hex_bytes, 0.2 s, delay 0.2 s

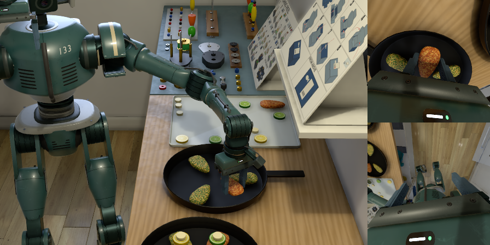R -443 539 1233, 0 100 0, -97 0 -24, 110. L 139 962 1183, -1 100 0, -87 -1 -50, 49. Base. Camera 1014, 0 53 85, 100 1 0

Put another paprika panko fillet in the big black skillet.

80080080080080080000082880186A8018007D4915800800800
